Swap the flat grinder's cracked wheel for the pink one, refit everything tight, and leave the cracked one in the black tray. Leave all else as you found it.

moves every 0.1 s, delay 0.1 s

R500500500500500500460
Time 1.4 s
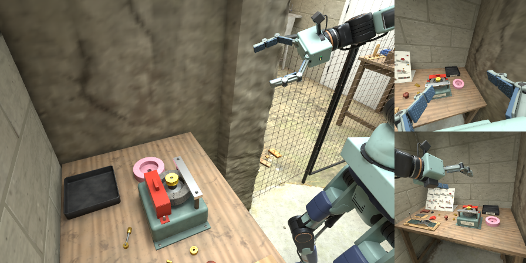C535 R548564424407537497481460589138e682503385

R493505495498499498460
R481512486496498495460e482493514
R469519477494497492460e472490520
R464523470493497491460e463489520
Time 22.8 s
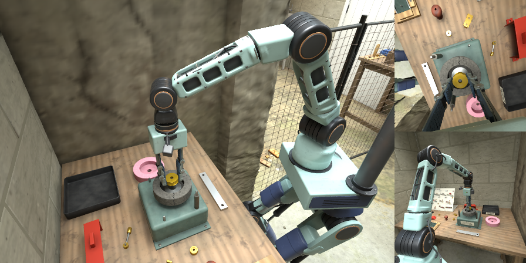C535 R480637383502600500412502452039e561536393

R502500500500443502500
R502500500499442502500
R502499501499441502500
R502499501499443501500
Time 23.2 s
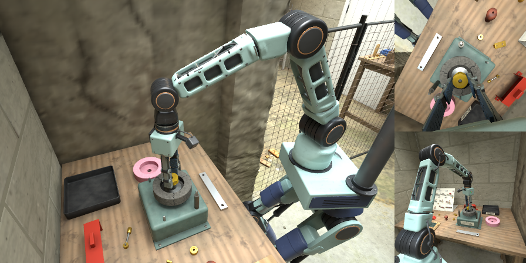C535 R480637383501600501480501402039e560535397

R502499501499442501500
R502499501499442500500
R502499501500443500500
R502499501500442500500
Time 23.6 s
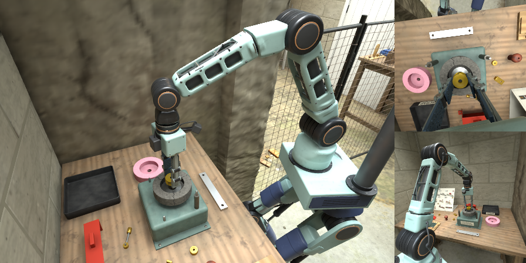C535 R480637383500600500561500421039e559534402

R502499501500442500500
R502499501500443500500
R502499501500443501500
R502499501500441501500
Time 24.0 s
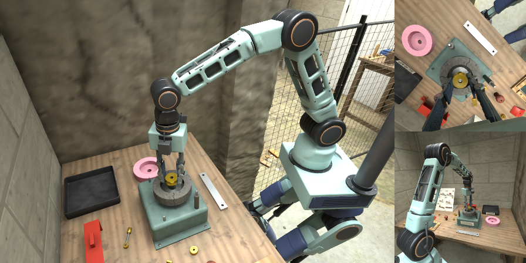C535 R480637383501600500600499496039e558535406

R502500501500442501500e500500507
R502500501500441501500
R502500501500442501500
R502500501500443501500
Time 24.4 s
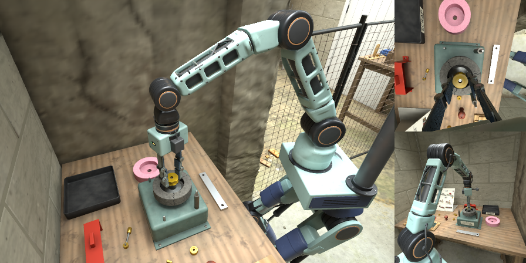C535 R480637383501600500568499574039e557535410

R502500501500441501500
R502500501500442501500
R502500501499447501500
R502500501499467501500
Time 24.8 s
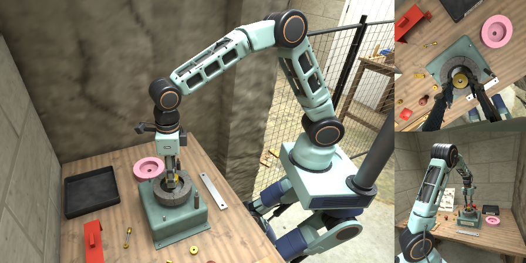C535 R480637383501600500488500599039e555536415

R502500500499487500500
hold
hold
R500500500500500500500
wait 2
